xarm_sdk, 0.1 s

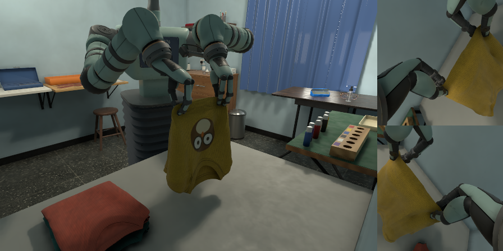R 644 -141 264, 0 0 -100, 89 46 0, 0, tips 14 29 105, 18 42 105, 4 42 105. L 615 -14 263, 0 0 -100, -100 3 0, 1, tips 8 -28 105, 18 -40 105, 4 -45 107. Base. Camera 1080 -331 398, -85 41 -34, 44 90 0
right.set_servo_cartesian([643.6, -140.8, 264.2, -180.0, -0.2, 117.2])
right.set_gripper_position(5)
right.move_thumb(13.8, 29.0, 104.6)
right.move_index(18.1, 42.0, 105.5)
right.move_middle(3.8, 42.1, 105.3)
left.set_servo_cartesian([615.0, -13.7, 263.5, 180.0, 0.3, -91.4])
left.set_gripper_position(14)
left.move_thumb(7.6, -28.3, 104.7)
left.move_index(17.6, -40.0, 104.7)
left.move_middle(4.1, -44.6, 106.8)
base.move(0.0, 0.0, 0.0)

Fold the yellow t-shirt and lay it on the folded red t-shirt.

right.set_servo_cartesian([654.7, -136.8, 263.9, -180.1, -0.1, 122.4])
right.set_gripper_position(0)
right.move_thumb(18.5, 68.9, 80.3)
right.move_index(13.9, 13.4, 87.3)
right.move_middle(4.4, 28.0, 96.5)
left.set_servo_cartesian([615.2, -12.1, 263.6, 179.9, 0.2, -86.2])
left.set_gripper_position(0)
left.move_thumb(19.2, -70.5, 79.5)
left.move_index(14.7, -14.9, 88.1)
left.move_middle(4.3, -27.7, 96.6)
